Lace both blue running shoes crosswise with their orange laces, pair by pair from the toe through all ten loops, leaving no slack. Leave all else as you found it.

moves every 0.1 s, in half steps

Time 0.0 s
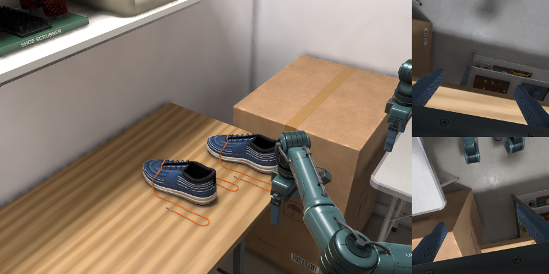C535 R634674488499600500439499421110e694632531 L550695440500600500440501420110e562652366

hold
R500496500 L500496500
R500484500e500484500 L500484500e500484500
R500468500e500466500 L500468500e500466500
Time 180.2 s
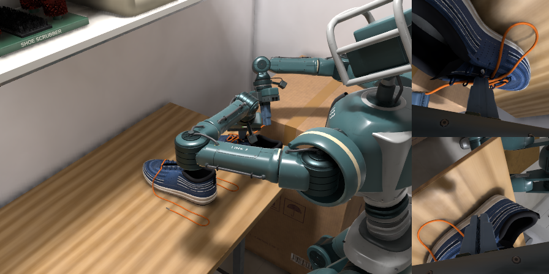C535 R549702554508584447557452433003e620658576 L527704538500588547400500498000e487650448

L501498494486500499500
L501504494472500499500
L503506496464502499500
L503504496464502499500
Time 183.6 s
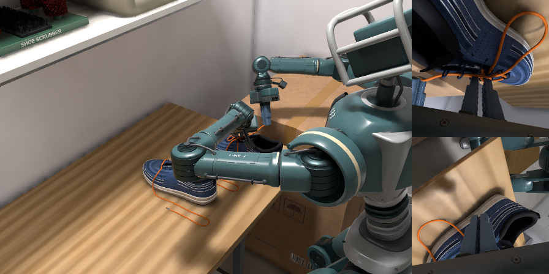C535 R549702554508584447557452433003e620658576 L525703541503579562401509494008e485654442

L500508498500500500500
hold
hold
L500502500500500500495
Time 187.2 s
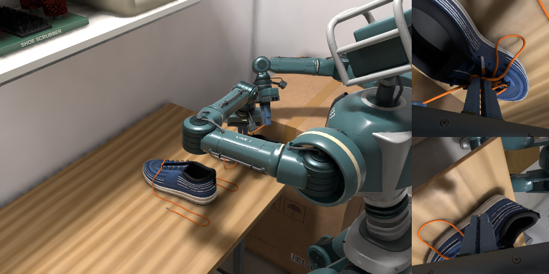C535 R549702554508584447557452433003e620658576 L528704537500597524400500500006e492645458

hold
hold
L500494500
L500484500502498500500
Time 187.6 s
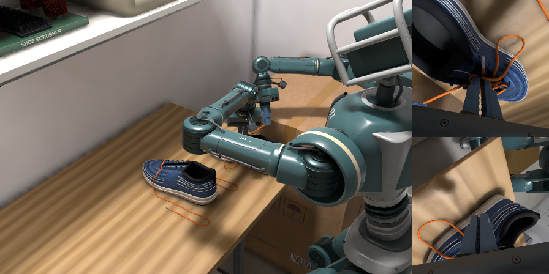C535 R549702554508584447557452433003e620658576 L528704537500597524400500500005e492645458

L497476504506490499500
L495478505512480500500
L497486506512480500506
L499492504506488501500
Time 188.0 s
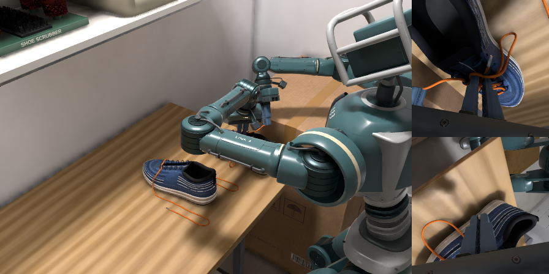C535 R549702554508584447557452433003e620658576 L527701538497595531401501488008e491644456

L500496502502496500500
hold
hold
hold
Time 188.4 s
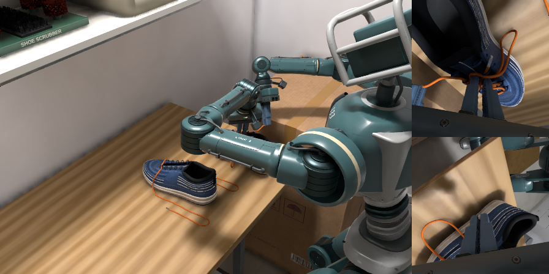C535 R549702554508584447557452433003e620658576 L527700538497595531401501487008e491644456

hold
hold
hold
hold
L503502496496510501500
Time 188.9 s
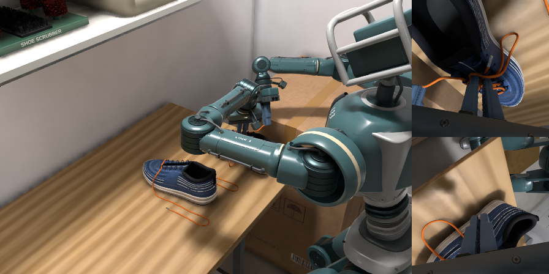C535 R549702554508584447557452433003e620658576 L527700538497595531401501487008e491644456

L503506494490518500500
L505508493490518500500
L505510495492514501500
L503510496
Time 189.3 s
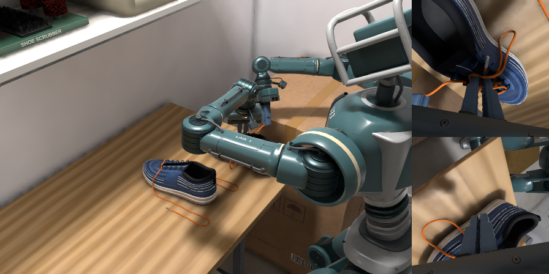C535 R549702554508584447557452433003e620658576 L528702538500597525400501498008e491644457

L500510498
L500508498
L500506500
hold
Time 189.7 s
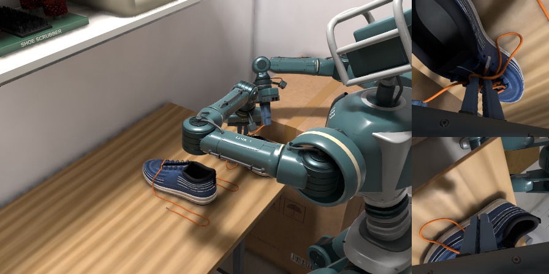C535 R549702554508584447557452433003e620658576 L528704537500597525400500499008e491645458

hold
hold
L502500500500502500503
L502500500500502500503
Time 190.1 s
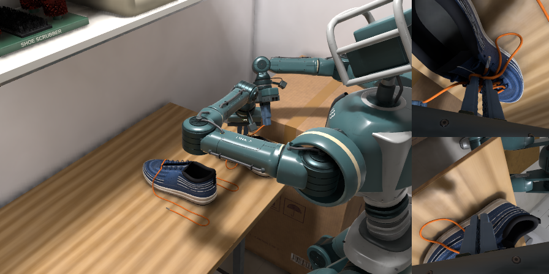C535 R549702554508584447557452433003e620658576 L528704537499597525400499500008e491645458

L502500500500500500503
L500500500500500500503
L500498500498500498503
L502496502498500498503
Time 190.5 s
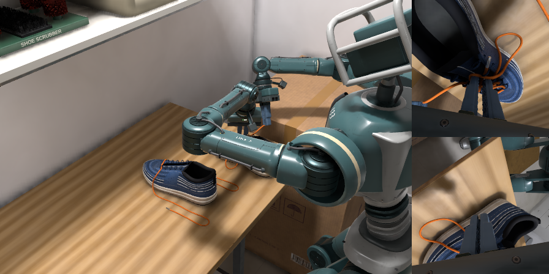C535 R549702554508584447557452433003e620658576 L528704537500597524400500500008e492645458

L502492502500500500503
L500488502500502500503
L500490500500502500503
L500494500500500500503
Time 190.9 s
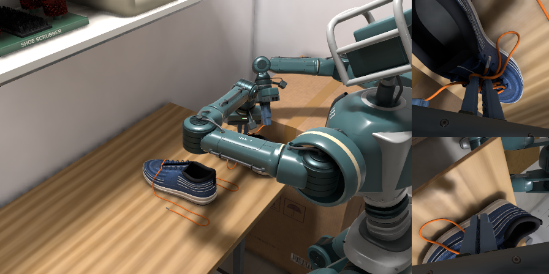C535 R549702554508584447557452433003e620658576 L528703538500597524400500501008e492645458

L500496500500500500503
L500496500500500500503
L500498500500500500503
L500498500500500500503
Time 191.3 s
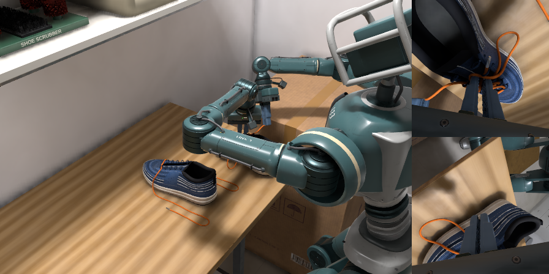C535 R549702554508584447557452433003e620658576 L528703538500597524400500500008e492645458

L500498500500500498503
L500498500500500498503
L500498500500500500503
L502498498500500500503
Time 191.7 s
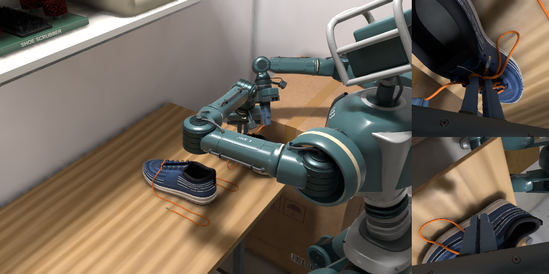C535 R549702554508584447557452433003e620658576 L528703538500597524400500500008e492645458

L502496498500500500503
L500496500500500500503
L500498500500500500503
L500498500500500500503
L500498498500500500503
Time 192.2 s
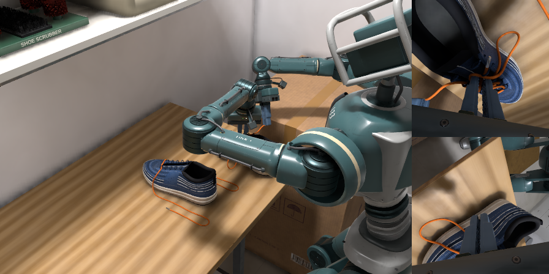C535 R549702554508584447557452433003e620658576 L528703538500597524400500500008e492645458

L500500500500500500503
L500504500500500500503
L500506500500500500503
L500506498500500500503
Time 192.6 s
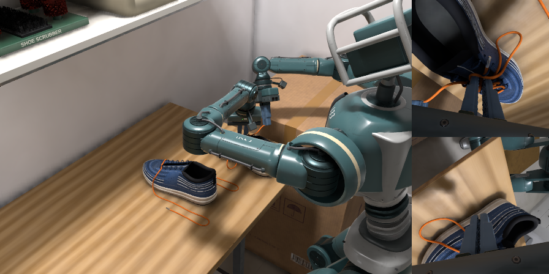C535 R549702554508584447557452433003e620658576 L528704538500597524400500500008e492646458

L500504498500500500503
L500502498500500500503
L500502498498500500492
hold
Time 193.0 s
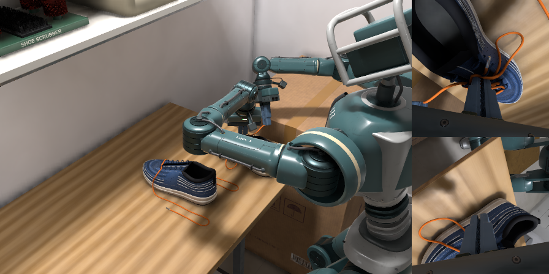C535 R549702554508584447557452433003e620658576 L528704538500597524400500500002e492646458

hold
hold
hold
hold
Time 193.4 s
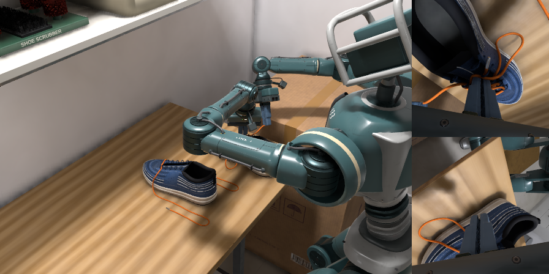C535 R549702554508584447557452433003e620658576 L528704538500597523400500500002e492646458

hold
hold
hold
hold
